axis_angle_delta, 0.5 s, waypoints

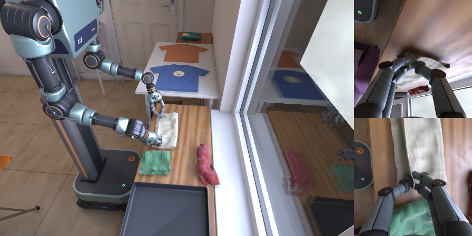R 419 -132 25, 33 41 -85, 94 -3 35, 0, tips 0 -5 145, 12 5 148, -12 0 147. L 404 108 27, 33 -34 -88, 85 52 12, 0, tips 0 2 145, 12 -5 147, -12 -2 147. Base. Camera 568 -850 846, -5 75 -66, 100 7 1

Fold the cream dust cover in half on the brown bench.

right position: 0.0 0.0 0.1; rotation: -0.05 0.75 0.65 0.8; thumb: 0.0 -0.1 -0.3; index: 0.0 0.1 -0.3; middle: 0.0 0.7 -0.1
left position: 0.1 0.1 0.1; rotation: -0.08 1.00 -0.01 0.6; thumb: 0.0 0.3 -0.3; index: 0.0 -0.4 -0.2; middle: 0.0 -0.6 -0.2
